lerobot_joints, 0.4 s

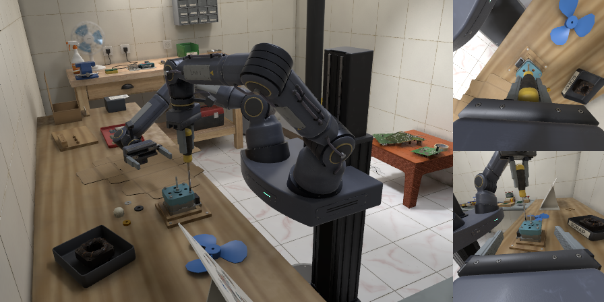R joints 45 62 33 74 22 92 54, 469 -198 131, -26 96 -7, 97 26 0, 110. L joints -2 44 57 93 -47 84 -161, 402 -15 229, 1 0 -100, 78 62 1, 29. Torso joints 501. Base. Camera 698 995 640, -36 -85 -38, -91 40 -5
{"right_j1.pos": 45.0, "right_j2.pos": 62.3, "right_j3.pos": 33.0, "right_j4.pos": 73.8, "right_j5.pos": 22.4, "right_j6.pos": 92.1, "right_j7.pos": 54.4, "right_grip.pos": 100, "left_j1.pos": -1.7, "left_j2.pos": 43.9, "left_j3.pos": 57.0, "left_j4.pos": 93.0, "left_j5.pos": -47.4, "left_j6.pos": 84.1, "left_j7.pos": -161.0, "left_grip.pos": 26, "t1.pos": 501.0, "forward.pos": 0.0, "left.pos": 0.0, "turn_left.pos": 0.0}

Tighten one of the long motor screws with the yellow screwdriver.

{"right_j1.pos": 45.0, "right_j2.pos": 62.3, "right_j3.pos": 33.0, "right_j4.pos": 73.8, "right_j5.pos": 22.4, "right_j6.pos": 92.1, "right_j7.pos": 54.4, "right_grip.pos": 100, "left_j1.pos": -4.0, "left_j2.pos": 41.4, "left_j3.pos": 53.3, "left_j4.pos": 91.7, "left_j5.pos": -44.0, "left_j6.pos": 83.7, "left_j7.pos": -144.8, "left_grip.pos": 0, "t1.pos": 500.9, "forward.pos": 0.0, "left.pos": 0.0, "turn_left.pos": 0.0}
